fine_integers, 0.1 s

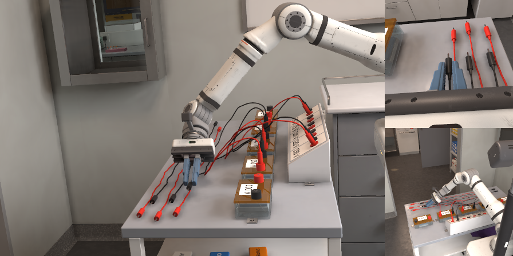R 671 354 44, -4 81 -58, 100 5 1, 12. Camera 351 1624 516, 22 -94 -25, -97 -21 -9
67144,35398,4440,-15990,-16851,-8337,1153

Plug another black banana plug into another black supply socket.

66421,33963,9308,-15508,-17924,-7379,9
